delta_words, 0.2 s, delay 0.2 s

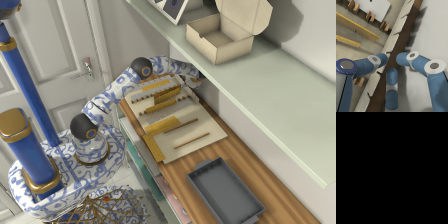R 103 1056 1247, -19 79 59, 88 -13 45, 16, tips 0 -16 146, 14 8 147, -14 8 146. Base. Camera 1126, -1 72 70, 100 1 0

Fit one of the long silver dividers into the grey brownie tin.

R down 18 tipaway 0 open 1t500500501i500500500m499500500 B500500500
